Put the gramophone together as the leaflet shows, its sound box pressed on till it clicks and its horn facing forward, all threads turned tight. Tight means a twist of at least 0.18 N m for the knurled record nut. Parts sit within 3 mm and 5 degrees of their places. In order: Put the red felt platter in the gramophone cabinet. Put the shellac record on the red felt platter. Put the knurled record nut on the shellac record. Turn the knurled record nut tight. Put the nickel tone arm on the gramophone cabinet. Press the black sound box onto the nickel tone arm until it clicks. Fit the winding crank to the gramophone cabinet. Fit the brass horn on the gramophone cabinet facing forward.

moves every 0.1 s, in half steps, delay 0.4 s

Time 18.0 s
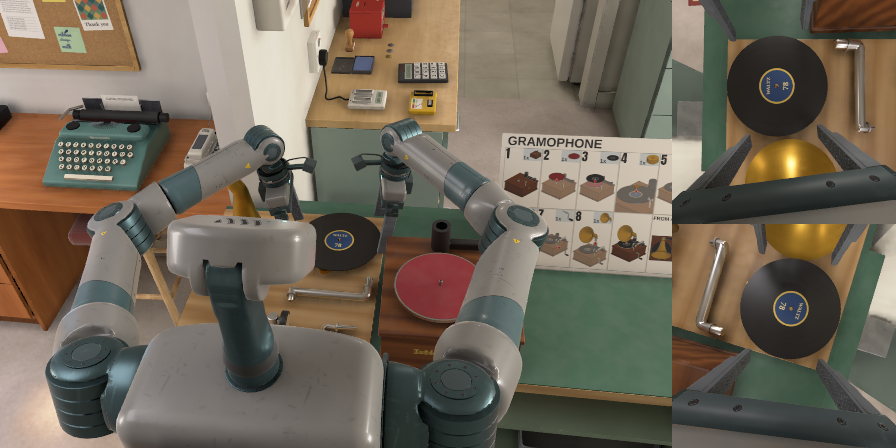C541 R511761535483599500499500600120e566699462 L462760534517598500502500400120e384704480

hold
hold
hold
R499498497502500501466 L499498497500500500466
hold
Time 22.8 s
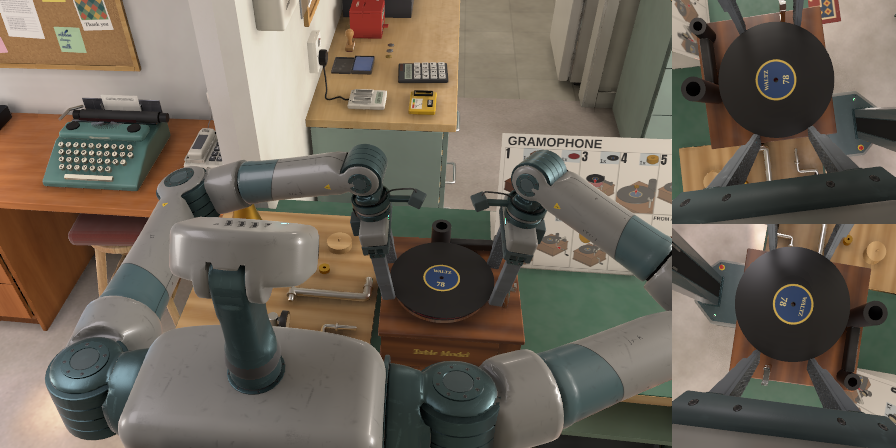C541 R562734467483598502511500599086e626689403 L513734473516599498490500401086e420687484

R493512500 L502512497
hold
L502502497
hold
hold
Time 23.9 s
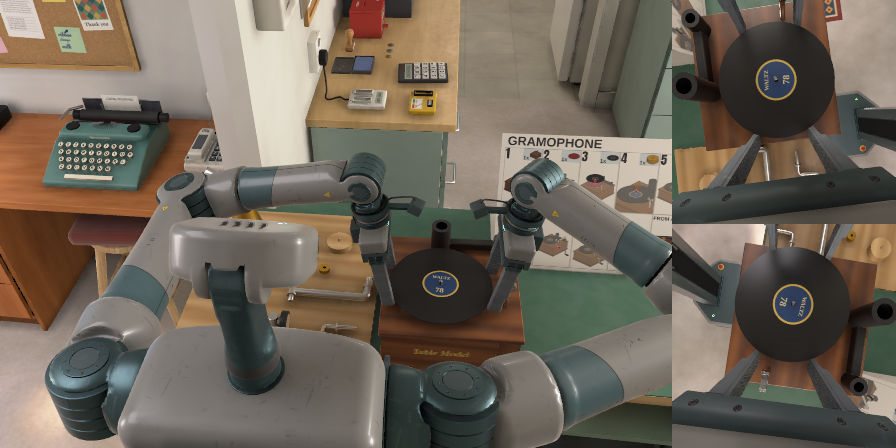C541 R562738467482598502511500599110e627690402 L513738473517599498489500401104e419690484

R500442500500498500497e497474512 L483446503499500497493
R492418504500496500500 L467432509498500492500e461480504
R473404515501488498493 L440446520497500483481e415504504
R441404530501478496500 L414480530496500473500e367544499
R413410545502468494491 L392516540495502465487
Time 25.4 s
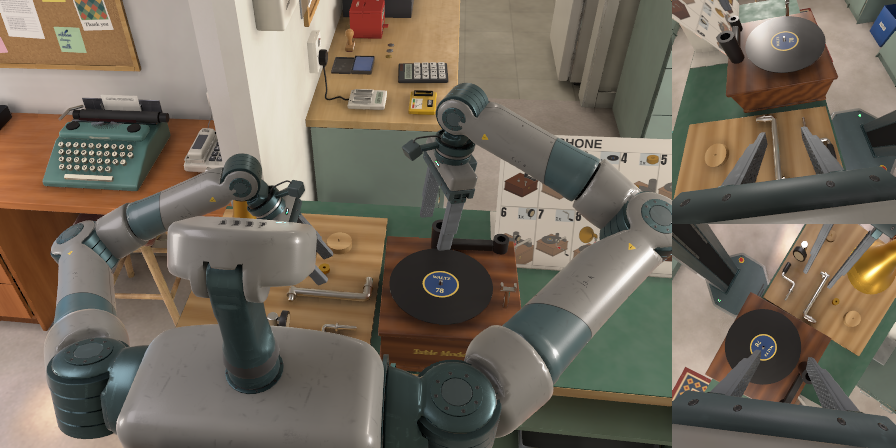C541 R530712485488599498469498595077e601669441 L476739488557582492487500401051e358714467

R393576557506460495500 L457516517499500484500
R399586555505462496493
R406596552505464496500
R411604548503466495493
R414608548503468495500
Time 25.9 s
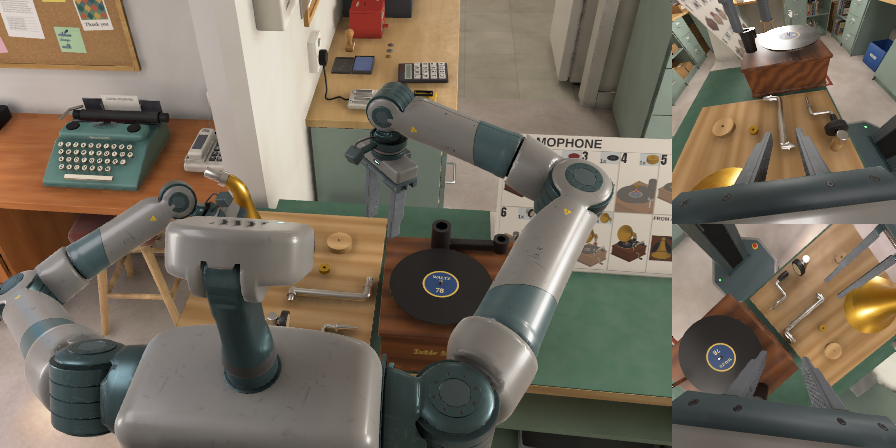C541 R506721498495600498441499581063e579670457 L456747496575566490486500401042e340722450

R419610544505470496496
R427612539504472498500
R446606529504478498500
R467592516
R485568507
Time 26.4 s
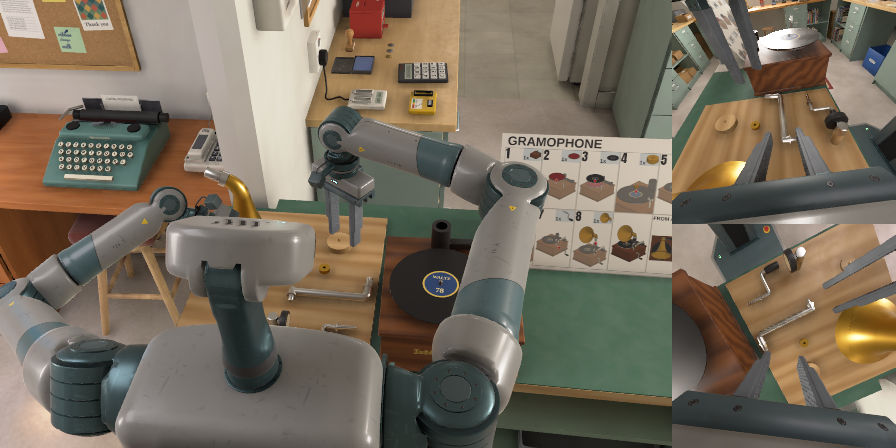C541 R487740509499600498424500565045e559680466 L454748497576564489486500401042e339722450

hold
hold
hold
hold
hold
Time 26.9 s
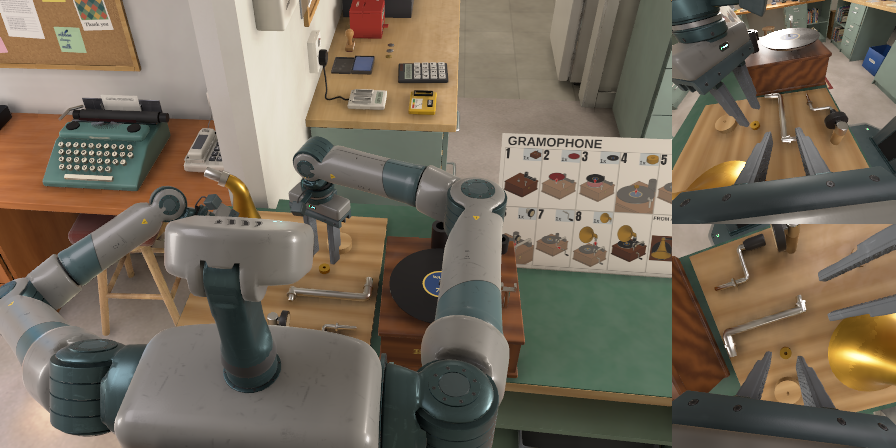C541 R478758514500600499417501555045e550690468 L454748497576564489486500401042e339722450

hold
hold
hold
R504500498 L504498498
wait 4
R499512497
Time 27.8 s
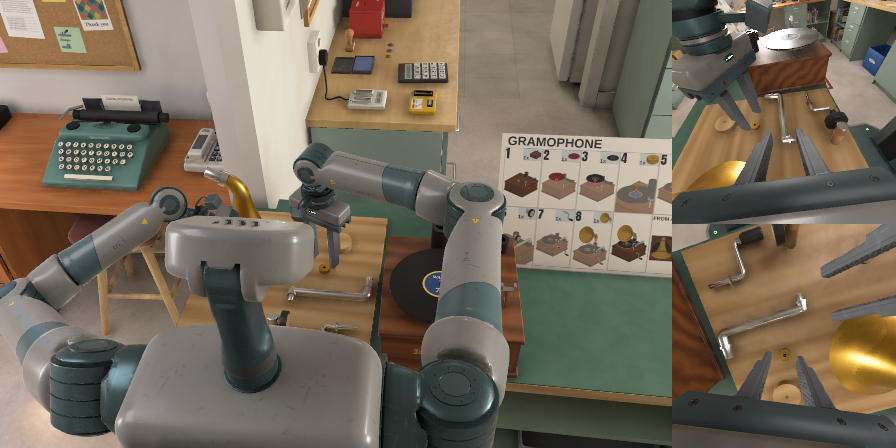C541 R478760514500600500417500555045e550690468 L454748497576564489486500401042e340722450

R498526496
R498540496
R497542498
R497530498
hold
hold
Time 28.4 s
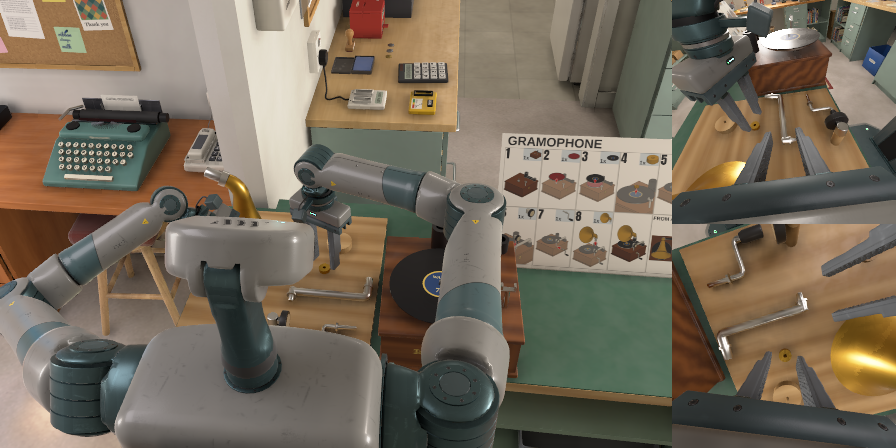C541 R478762514500600500417500555045e550692468 L454748497576564489486500401042e340722450

hold
R502500497502498501494
hold
R502498497500500500494
R501498498500500500500
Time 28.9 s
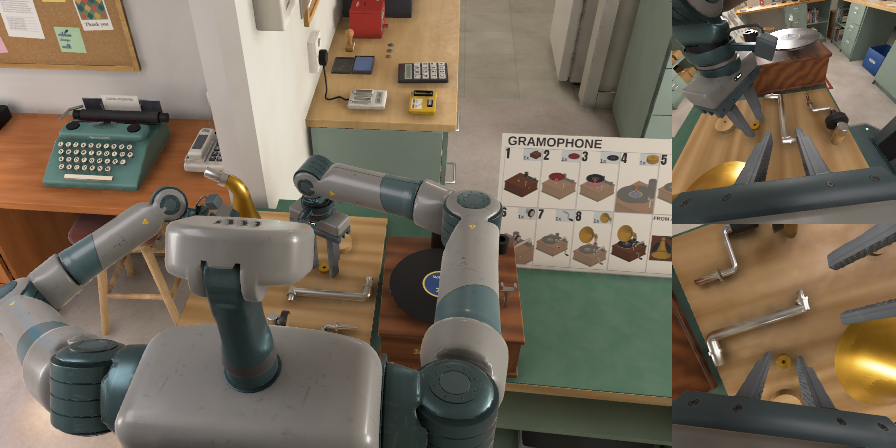C541 R477767514500600500417500555045e549694468 L454748497576564489486500401042e340722450

R501498498500500500494
hold
R501498498500500500494
hold
R502498497500500500494
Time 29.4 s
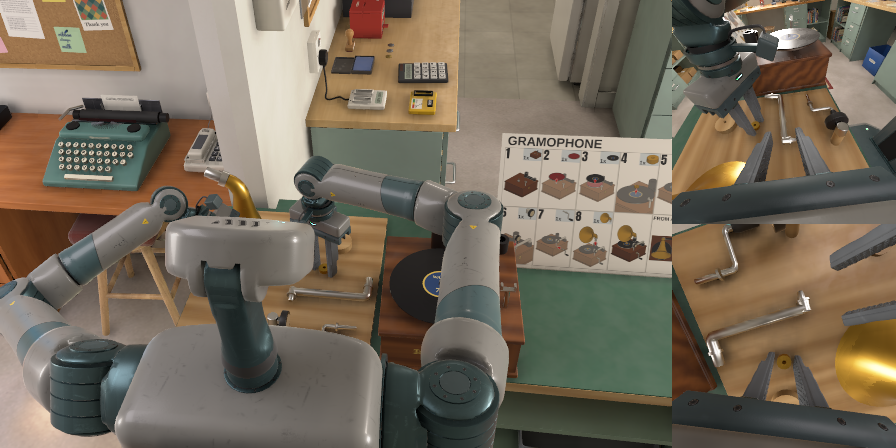C541 R477767514500600500416500555029e549694468 L454748497576564489486500401042e340722450

hold
hold
hold
R501472498
R505446496
R516414487500496500500
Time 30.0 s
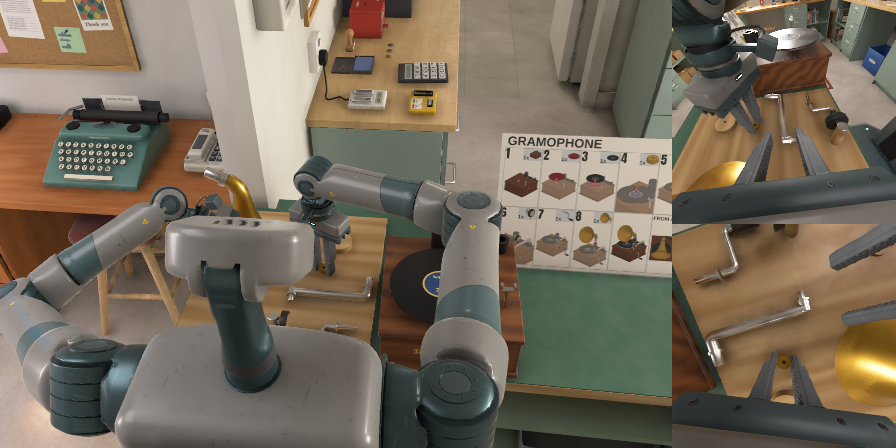C541 R477767514500600500416500555025e549694468 L454748497576564489486500401042e340722450

R535396473500490500500
R555388458500482500500
R573392446500476500500
R585400437499472502500
R591406431497470501500
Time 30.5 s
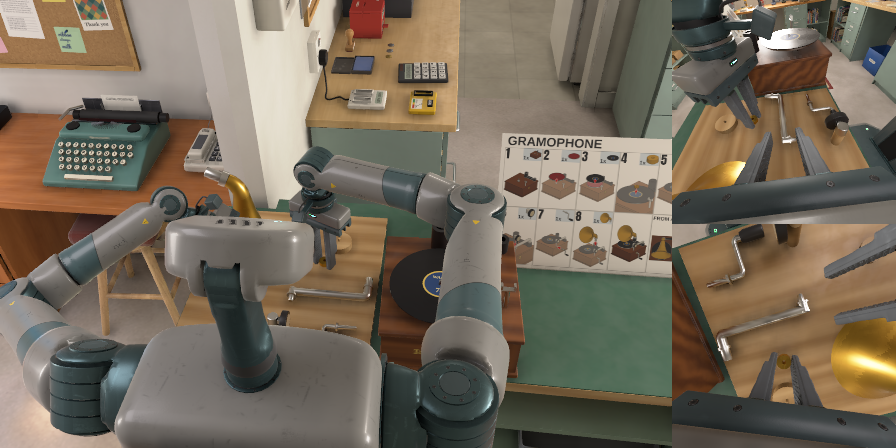C541 R479757512500600500415500553025e552689468 L454748497576564489486500401042e340722450

R596414428498468499500
R600420425498466499500
R604430423498466499500
R608436421498464499500
R612446419498464499500
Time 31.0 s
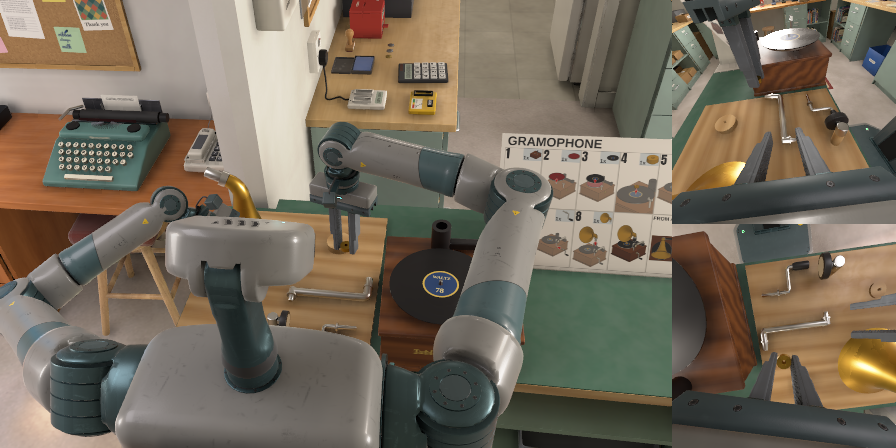C541 R495738501499600501407499537025e571678462 L454748497576564489486500401042e340722450

R614454416498462499500e604482423
R616470412498462499500e604494416
R616486412498462499500e601500409
R610504418498464499500
R599520427497468501500
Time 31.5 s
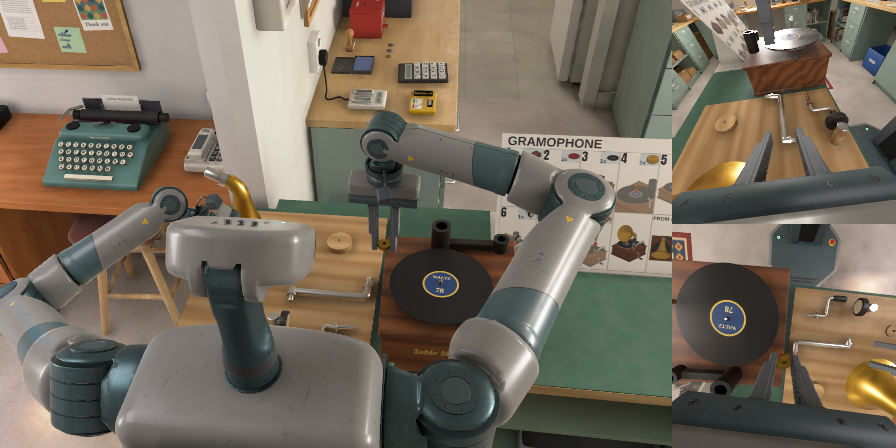C541 R515726486499600501401499514025e591673449 L454748497576564489486500401042e340722450

R569532445497476501500
R539536468
R516528484498494499500
hold
hold
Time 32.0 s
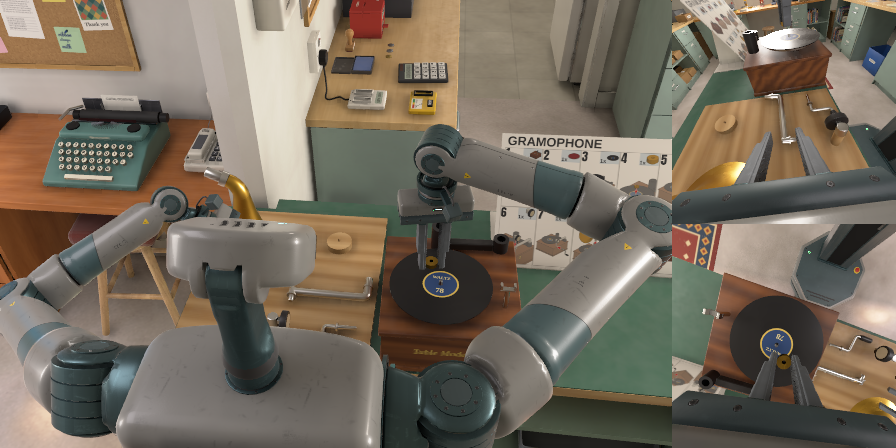C541 R536726472499600501400499491025e610675432 L455748496576564489486500401042e340722450

hold
hold
hold
hold
hold
R498498499
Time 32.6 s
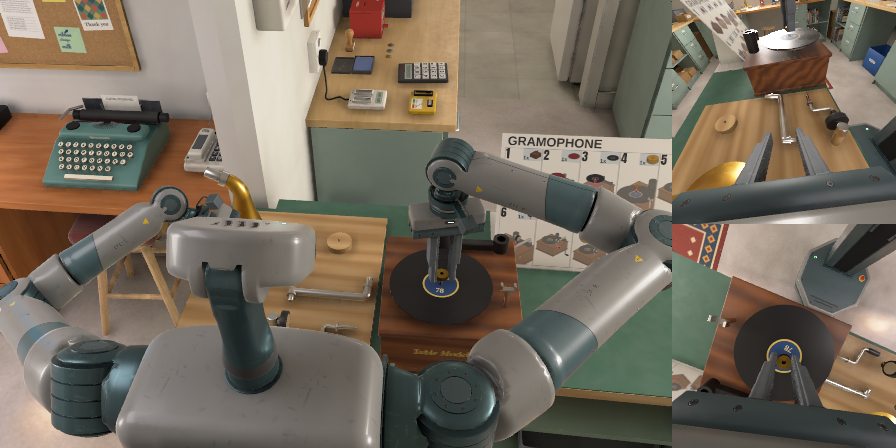C541 R538730470500600500401499488025e611677430 L455748496576564489486500401042e340722450

R497498501
hold
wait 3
R499504494501500498500
R500508493
R500512493
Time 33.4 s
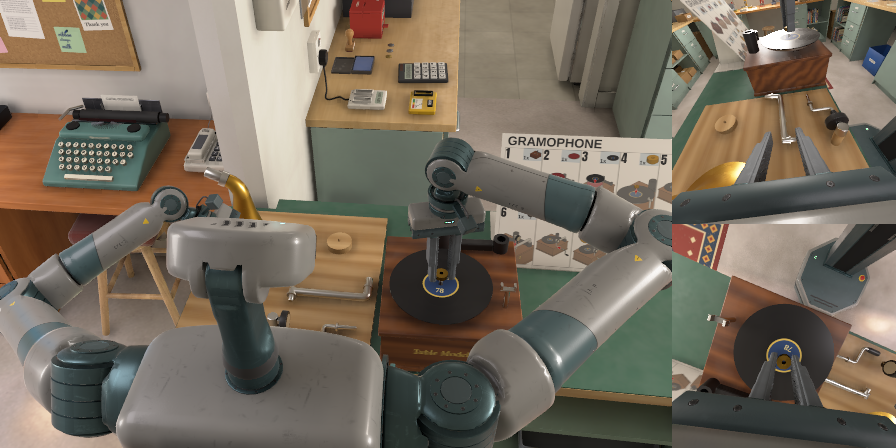C541 R537730470500600500401500488025e611677430 L455748497576564489486500401042e340722450

R501512496
R501512498
R501512498
hold
hold
hold
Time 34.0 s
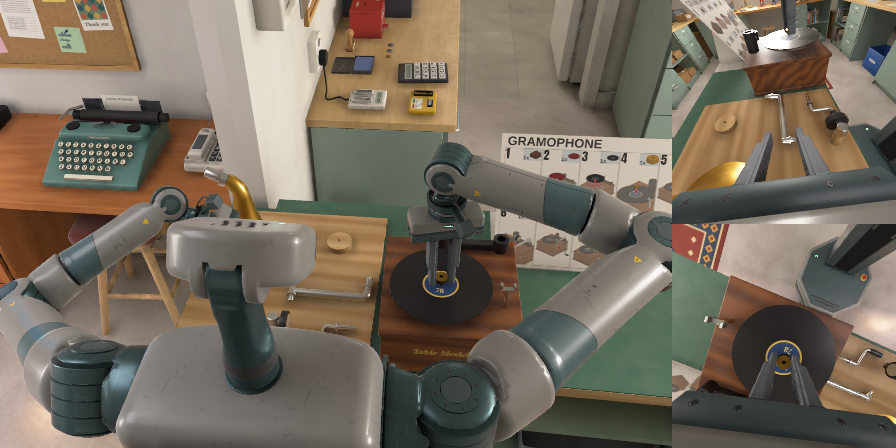C541 R537732470500600500401500488025e611678430 L455748497576564489486500401042e340722450

R501500496500546500500
R501500496500592500500e500492500
R501500496500632500500
R501500496500646500500
R501500496500652500500
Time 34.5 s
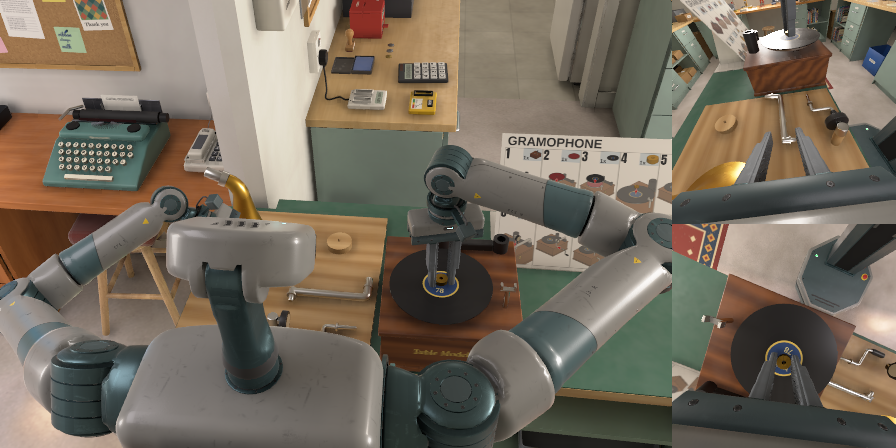C541 R538733470500600500400500492025e611679430 L455748497576564489486500401042e340722450

R501500496500654500500e499494502
R501500496500656500500
R501500496500656500500
R501500496500654500500e500488500
R502500494502654501500
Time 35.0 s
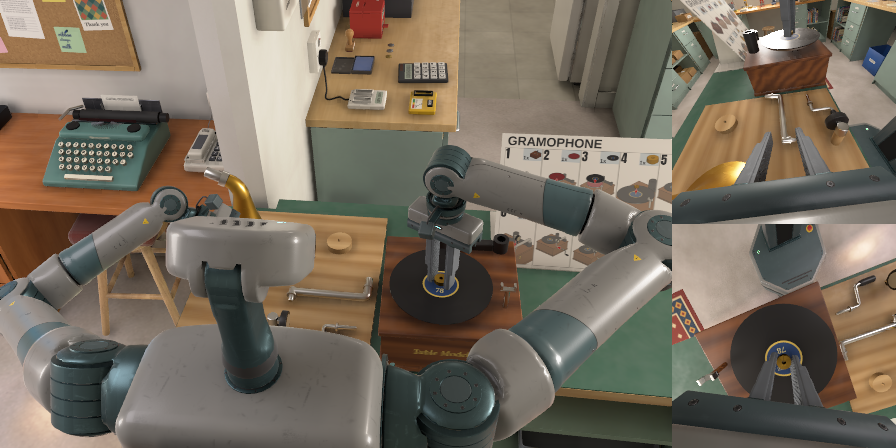C541 R537733470501600500435500576025e611677430 L454748497576564489486500401042e340722450

R502500494502654501500
R502500494500656500500
R502500494500656500500e500490500
R502500494500656500500
R502500494500654500500
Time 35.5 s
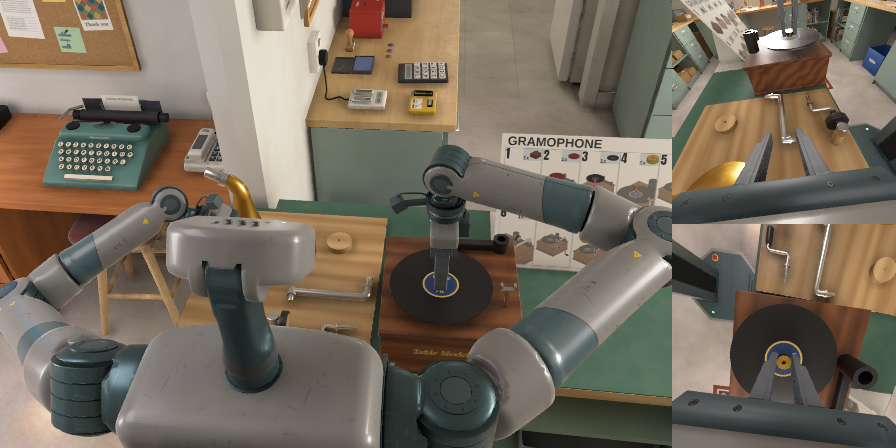C541 R537733470500600501532499595025e611675429 L454748497576564489486500401042e340722450

R500500493500654500500
R500500493499654502500e501490498
R500500493499656502500
R500500493499656502500
R500500493500656500500
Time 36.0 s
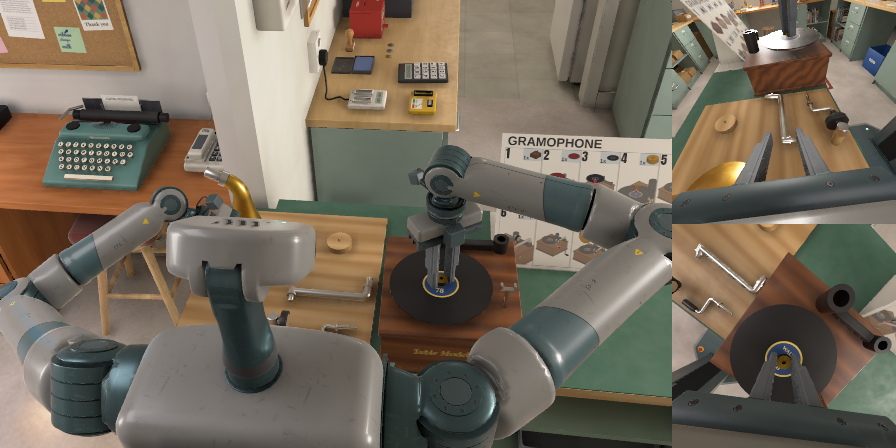C541 R537733470501600501598499520025e612673429 L455748497576564489486500401042e340722450

R500500493500654500500
R500500493499654502500e497490501
R500500493499654502500
R500500493499648502500
R499498494499608502500
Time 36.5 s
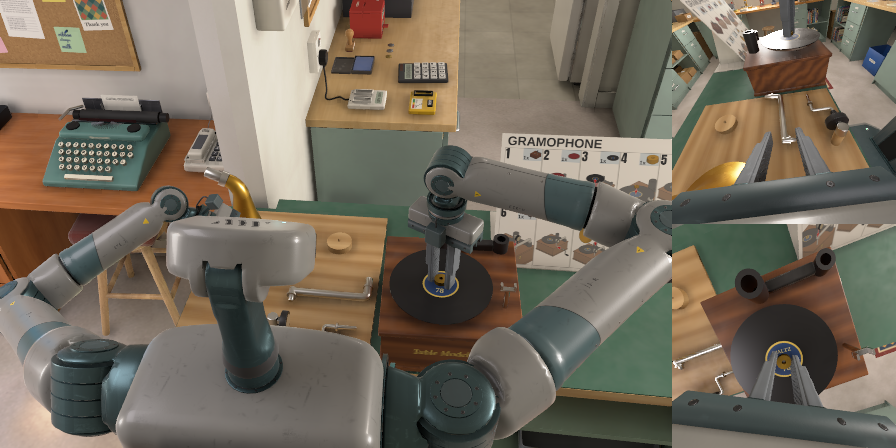C541 R538734470501600501566500425025e612672429 L455748497576564489486500401042e340722450

R499498494500564500500
hold
hold
hold
hold
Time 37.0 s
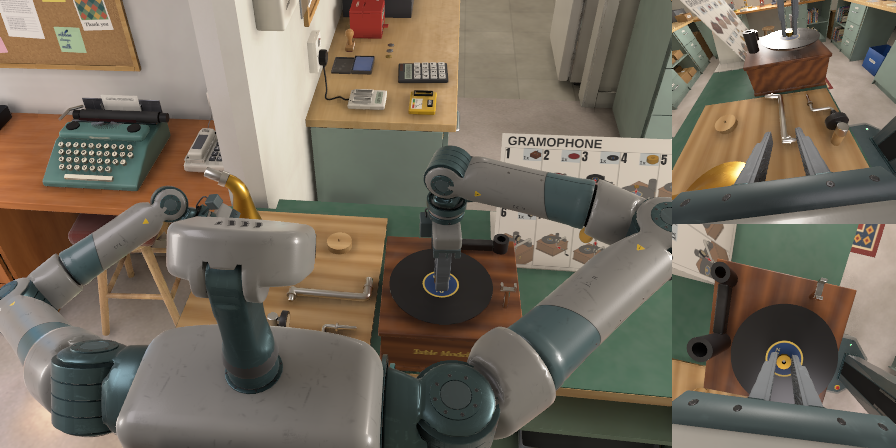C541 R538734470500600501487501401025e612670428 L455748497576564489486500401042e340722450

R499498494500500500511
hold
R499498497500492500500
R499500497500454500500
R498500499498410499500e499506504
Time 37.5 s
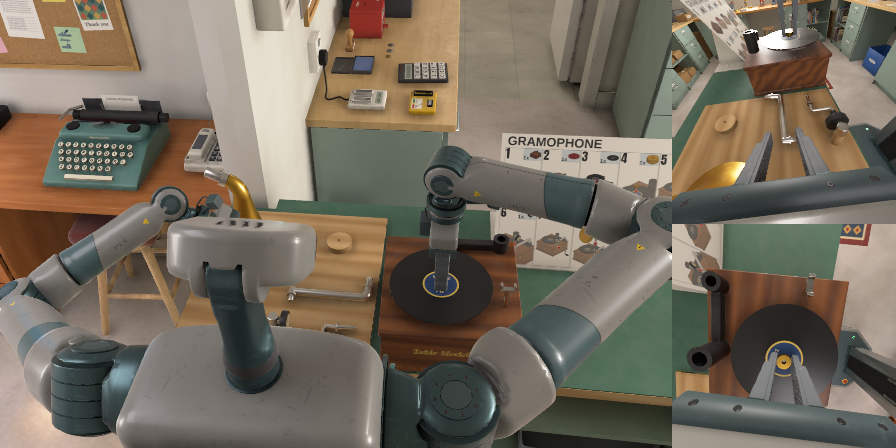C541 R538734470501600501483501401036e612670428 L455748497576564489486500401042e340722450

R499500497498374499500
R501498498498356499500
R501498498500350500500e499508502
R501498498500346500500
R499498497500346500500
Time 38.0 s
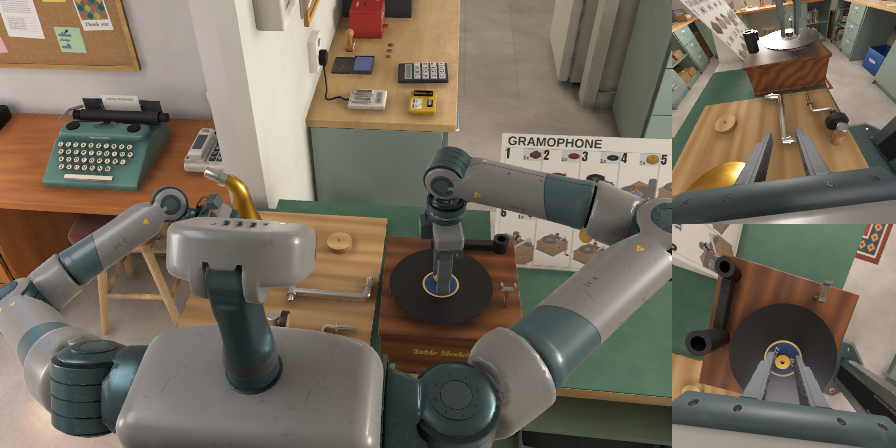C541 R537734470501600500520500402036e612670429 L455748497576564489486500401042e340722450

R499498497500346500500
R499498497500346500500e498510503
R498498499500346500500
R499498497498346499500
R499500497498346499500
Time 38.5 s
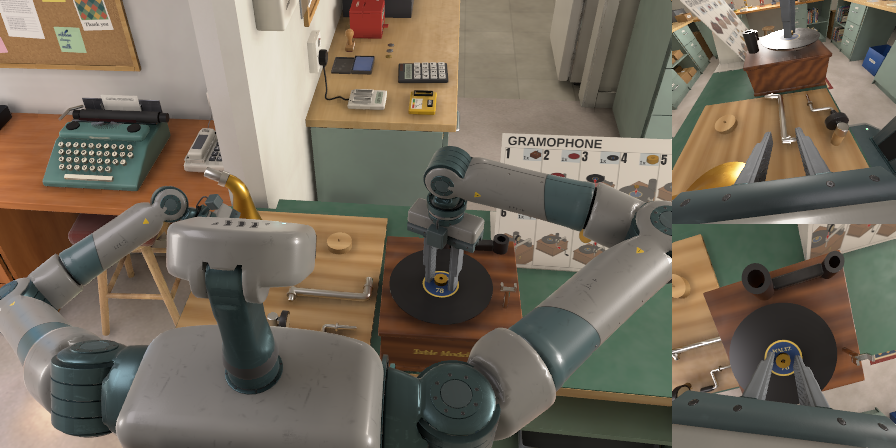C541 R538734470501600500594500467036e612673429 L455748497576564489486500401042e340722450

R501498498498346499500e497508505
R501498498500346500500
R501498498500346500500
R499498497500346500500
R499498497500348500500e498510503
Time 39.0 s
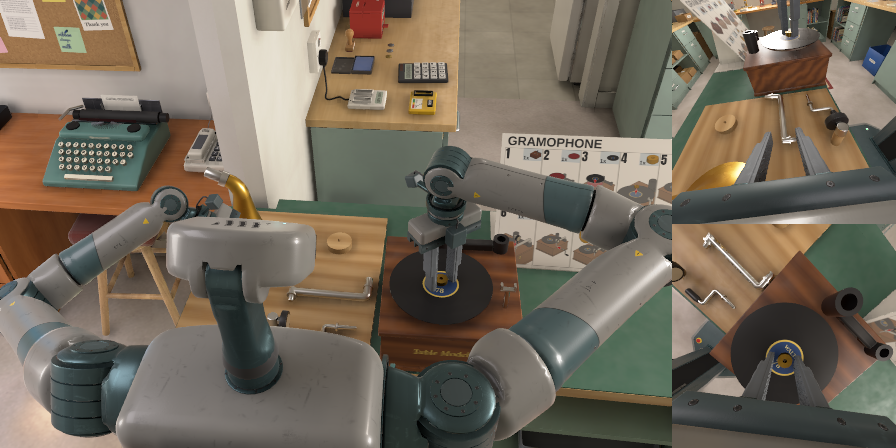C541 R538734470501600500576499565036e611675430 L455748497576564489486500401042e340722450

R498500499500348500500
R501500498498346499500
R501500498498346499500e497510505
R499498497498346499500
R499498497500346500500
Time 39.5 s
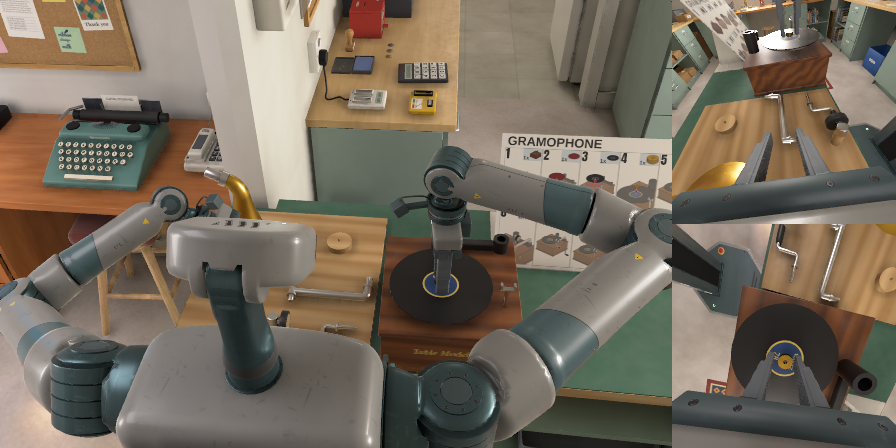C541 R537734470500600500483500598036e612676429 L455748497576564489486500401042e340722450

R499498497500346500500e499508502
R499498497500346500500
R499498497500346500500
R498498499498354499500
R501498498498392499500e498502503
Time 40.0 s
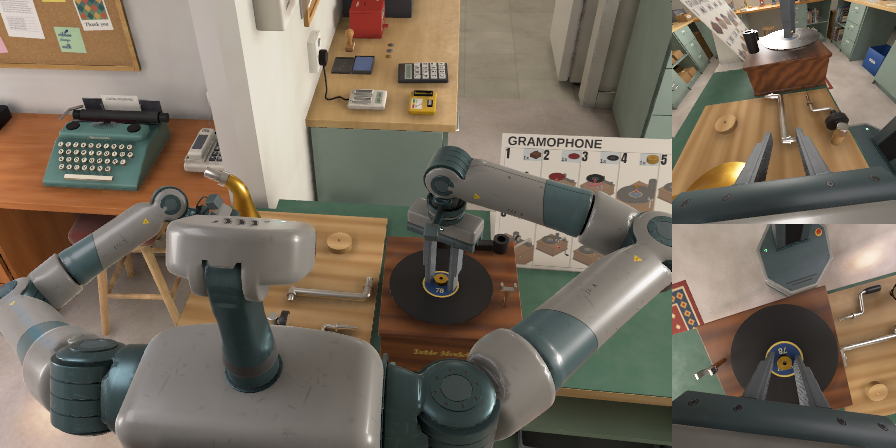C541 R538734470500600500406500534036e611678430 L455748497576564489486500401042e340722450

hold
R501498498
hold
hold
hold
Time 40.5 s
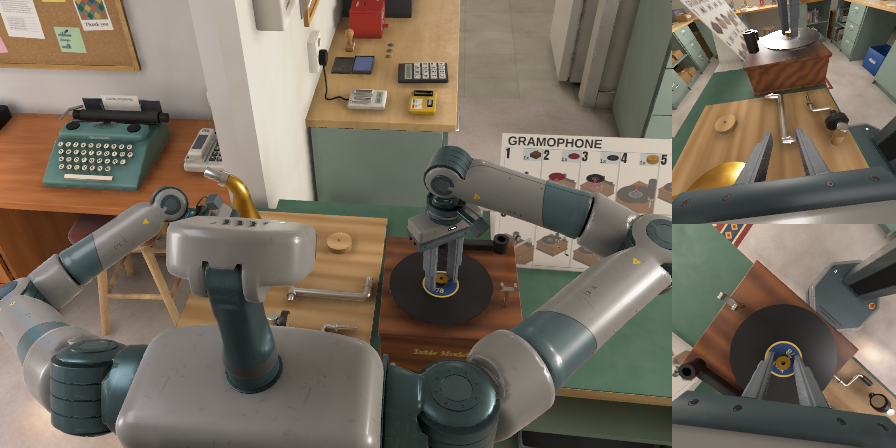C541 R538734470500600500413500451036e611679430 L455748497576564489486500401042e340722450

R499498497502500501494
hold
R499498497
R499498497500500500494
hold
R498498499500500500494
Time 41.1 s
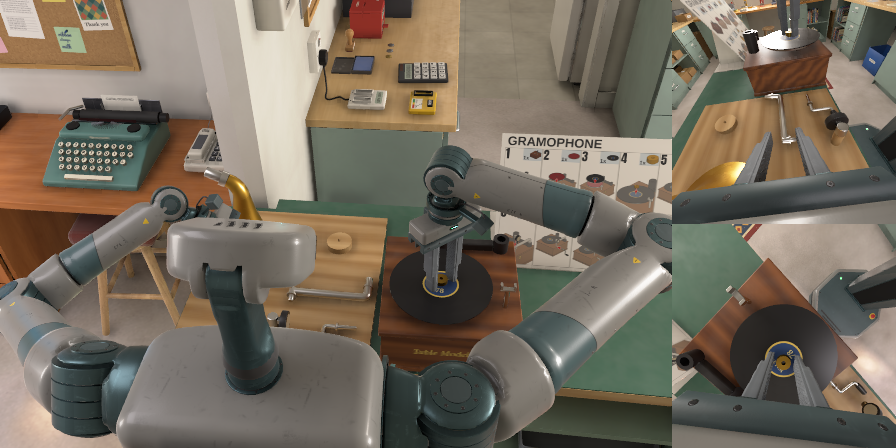C541 R538734470500600500414500448030e611679430 L455748497576564489486500401042e340723450

hold
R498498499500500500494
R498498499500508500500
R498498499500546500500
R498498499500592500500
R498498499502628501500
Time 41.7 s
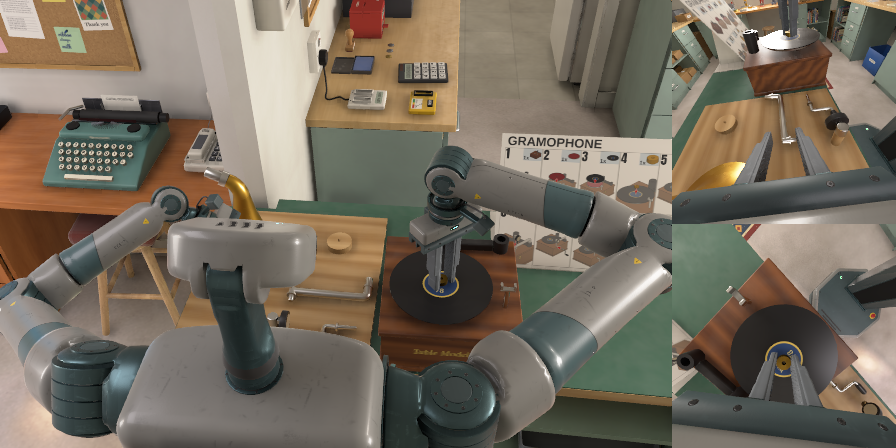C541 R538734470500600500414500448025e611679430 L455748496576564489486500401042e340723450

R499498497503644499500
R499498497503650499500e500492500
R501498498500652500500
R501498498500654500500
R501498498500654500500e500486500
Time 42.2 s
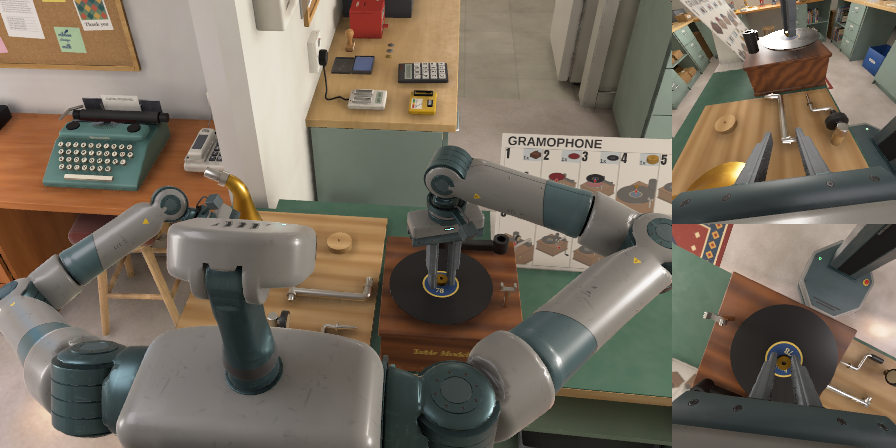C541 R537734470500600500400500503025e611679430 L455748496576564489486500401042e340723450

R502498497502654501500
R502498497502654501500
R502498497500654500500
R503498495500654500500
R503498495500654500500e501488498
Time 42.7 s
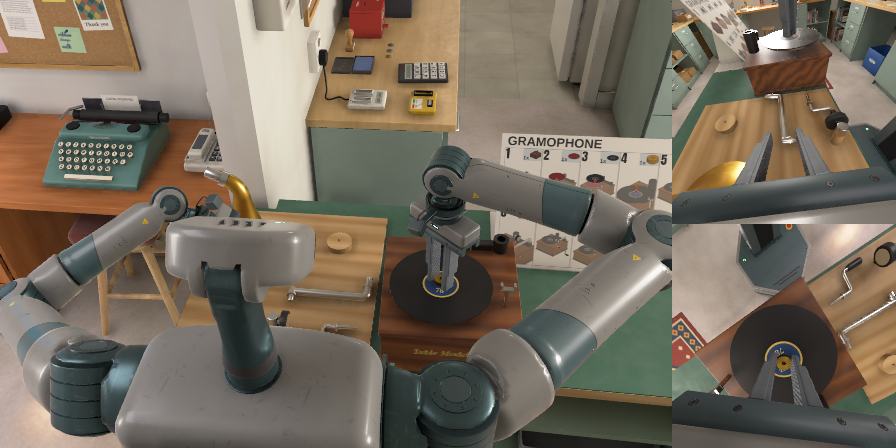C541 R537734470500600500452500588025e611677430 L454748497576564489486500401042e340722450

R505498493500654500500
R503498492500654500500
R500498493500654500500
R499498494500654500504
R499498494500654500500e500486500
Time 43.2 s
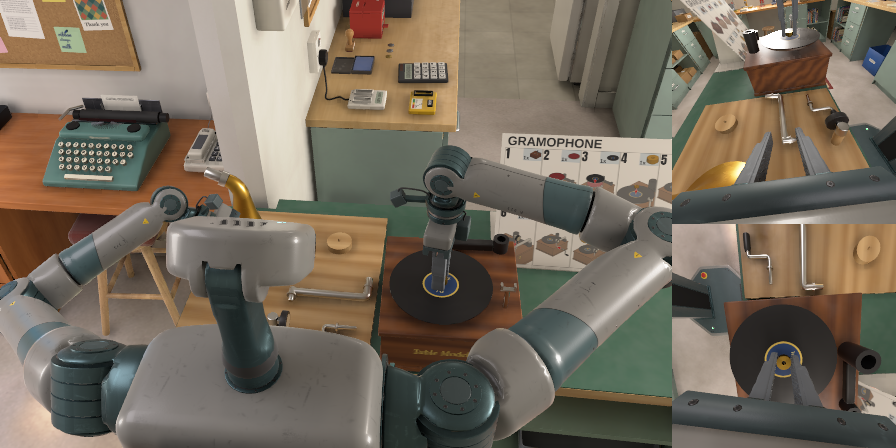C541 R537734470500600501551499586025e612675429 L455748497576564489486500401042e340722450

R501498496500654500500
R501498496500654500500
R501498496500654500500
R501498496500654500500
R501498496502654501500e501492498
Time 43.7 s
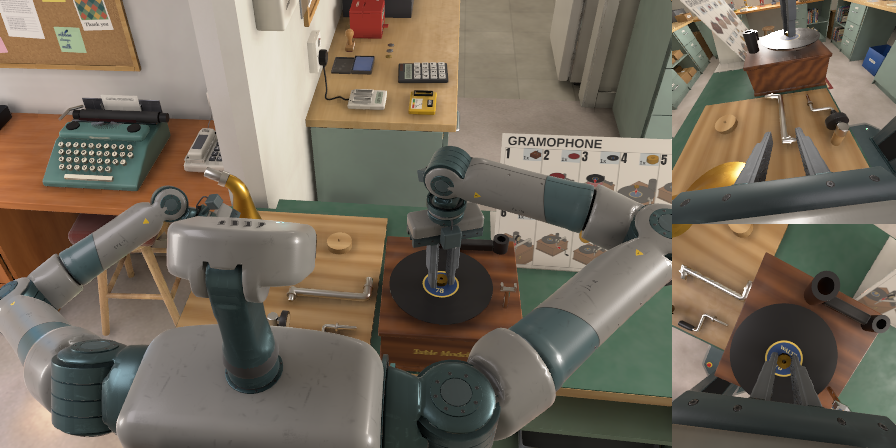C541 R537734470501600501600499499023e612673429 L455748497576564489486500401042e340722450

R501498496502654501500
R501498496502654501500
R502498494500646500500e501488498
R502498494500608500500
hold
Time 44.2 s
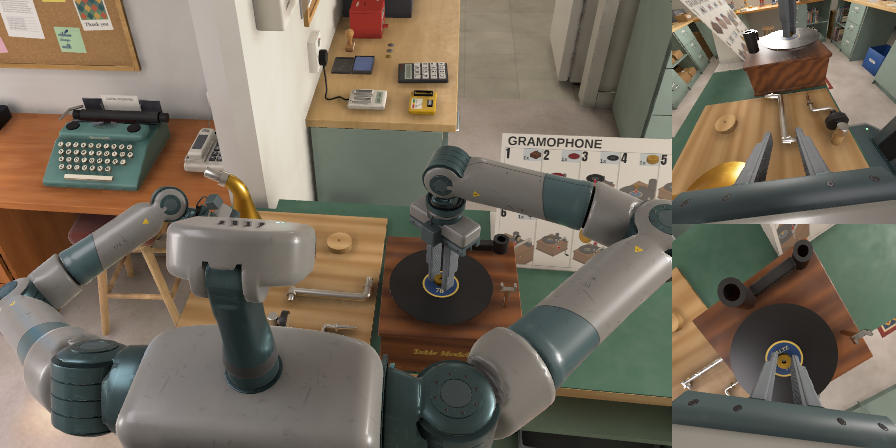C541 R537734470501600500549500413023e611671429 L455748497576564489486500401042e340722450

hold
hold
hold
hold
R502498494500500500513
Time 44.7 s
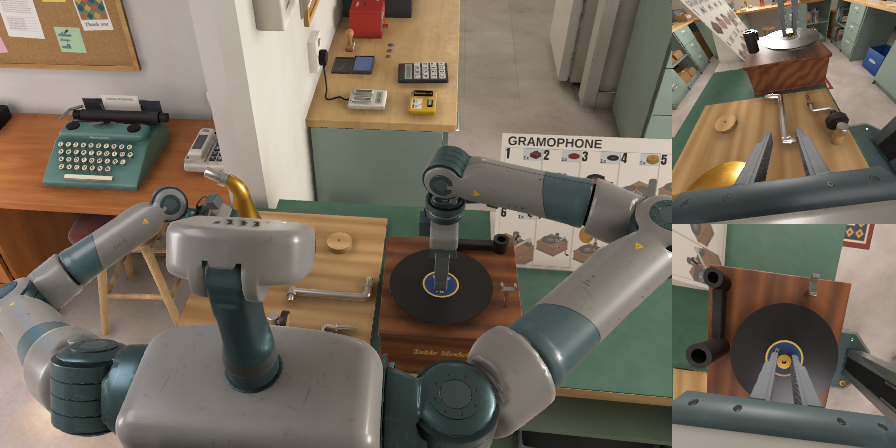C541 R537734470501600500484500401023e611669429 L454748497576564489486500401042e340722450

hold
hold
R499498497
R498498499500492500500
R498498499500454500500
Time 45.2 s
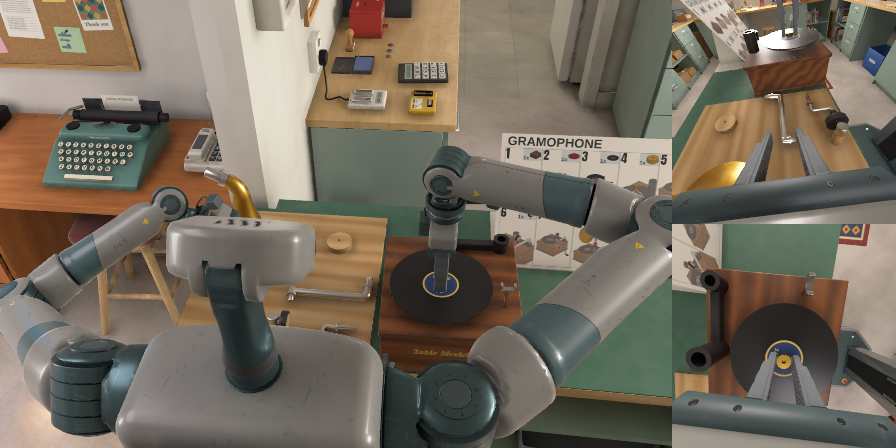C541 R538734470501600500483500402036e612669429 L455748496576564489486500401042e340722450

R499498497500408500500
R499498497500372500500
R499498497500354500500e498510503
R499498497500350500500
R499500497498348499500
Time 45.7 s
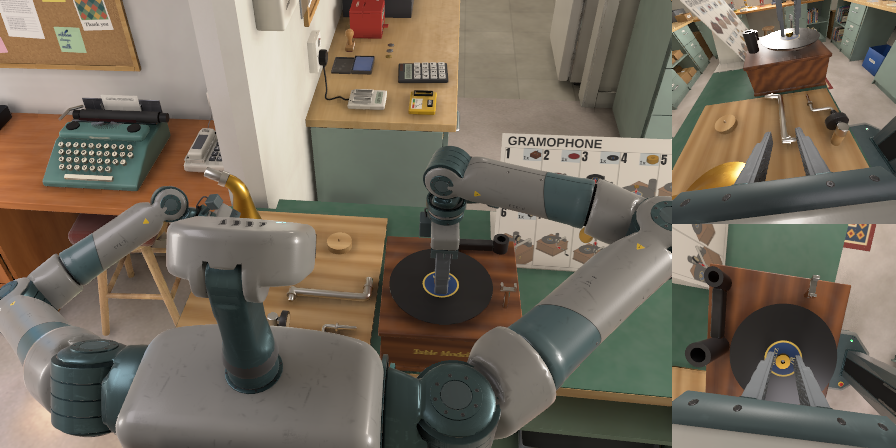C541 R538734470501600500502500400036e612670429 L455748497576564489486500401042e340722450

R501500498498346499500
R501498498498346499500e501508503
R500498500500346500500
R499498497500346500500
R499498497500346500500
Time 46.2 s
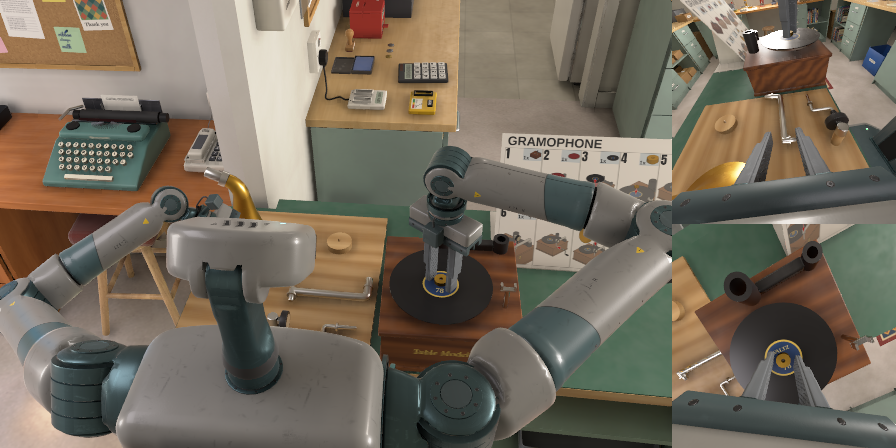C541 R538734470501600500585499448036e611672429 L455748496576564489486500401042e340722450

R499498497500346500500e498512503
R501498498500346500500
R499498497500346500500
R499498497500346500500e499506502
R499498497498346499500
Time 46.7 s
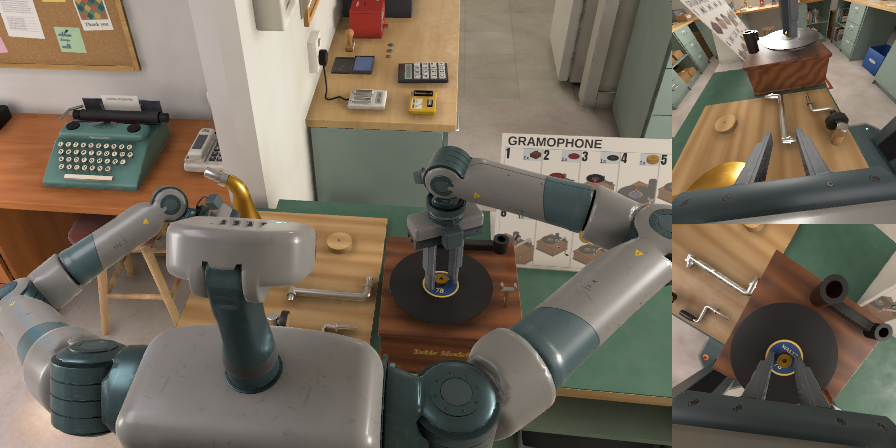C541 R538734470501600500588499548036e612674429 L455748497576564489486500401042e340722450

R501500498498346499500
R499500497498348499500
R501500498500348500500e499510502
R501498498500346500500
R501498498500346500500
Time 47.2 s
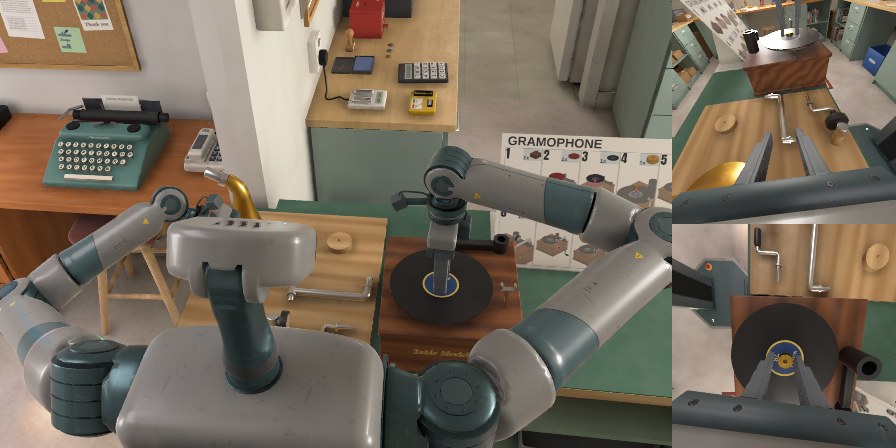C541 R538734470501600500503500600036e611676430 L455748496576564489486500401042e340722450

R499498497500346500500
R498498499498346499500e495508507
R498498499498346499500
R498498499500346500500
R499498497500354500500
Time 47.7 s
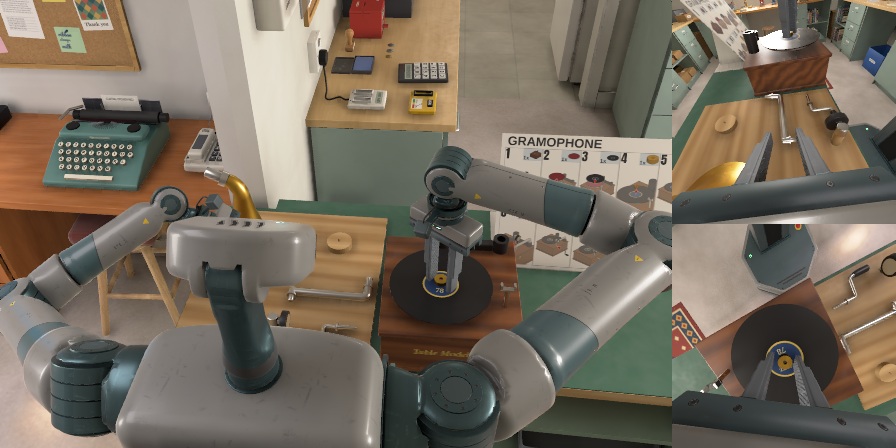C541 R538734470500600500415500553036e612678430 L455748496576564489486500401042e340722450

R501498498500392500500e499504502
hold
hold
hold
hold
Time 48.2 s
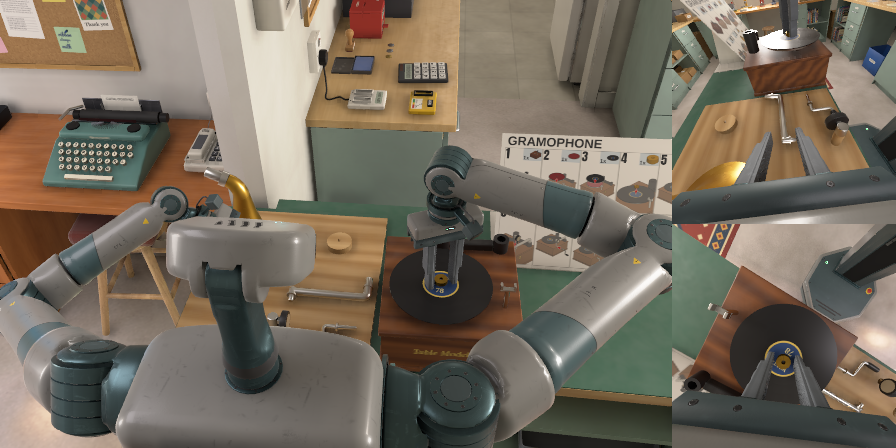C541 R537734470500600500409500458036e611680430 L455748497576564489486500401042e340722450

hold
R499498497501500498494
hold
R499498497500500500494
hold
R499500497500500500494
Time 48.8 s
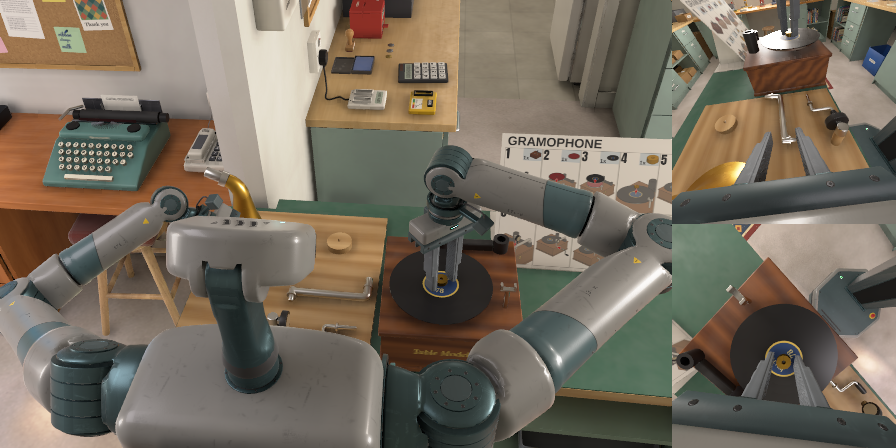C541 R538734470500600500414500448036e611679430 L455748497576564489486500401042e340722450

hold
R499500497500508500500
R499500497500546500500
R499500497502592501494
R499500497502628501500
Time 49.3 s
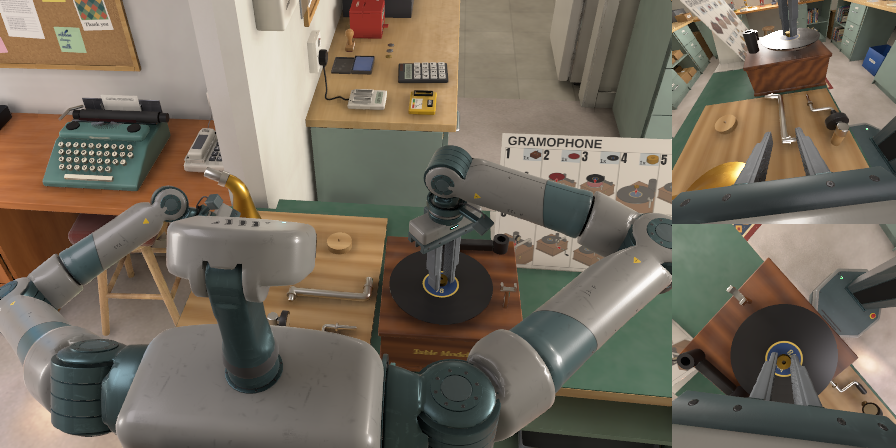C541 R538734470501600500414501448024e611679430 L455748497576564489486500401042e340722450

R499498497502644501500e501492498
R499498497502650501500
R499498497502652501500
R499498497502654501500
R502498497502654501500e497490501
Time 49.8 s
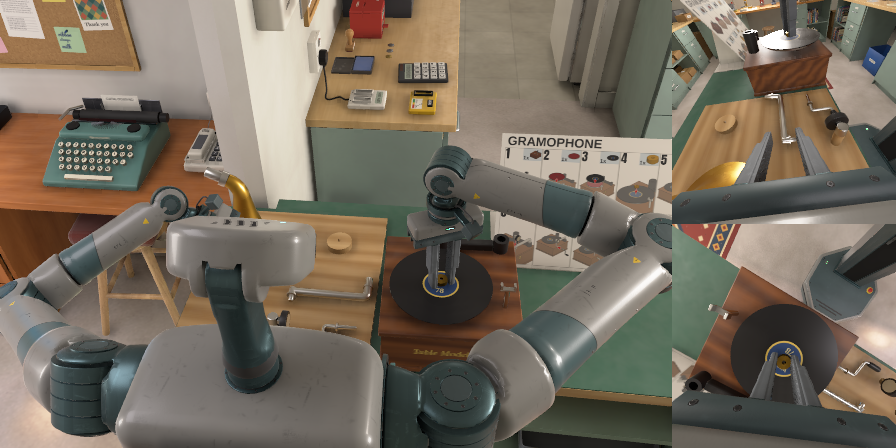C541 R538734470501600500400501493023e611679430 L455748497576564489486500401042e340722450

R502498497502654501500
R502498497502654501500
R502498497502654501500e502488497
R503498495502654501500
R503498495500654500500
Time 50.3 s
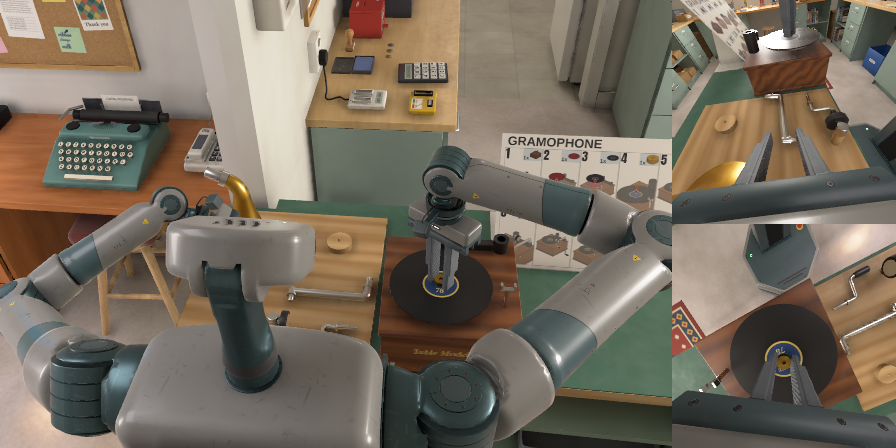C541 R537734470501600500443500582023e611677430 L454748497576564489486500401042e340722450

R502498494500654500500
R502498494500654500500
R503498492500654500500e501488498
R503498492500654500500
R501498491500654500500
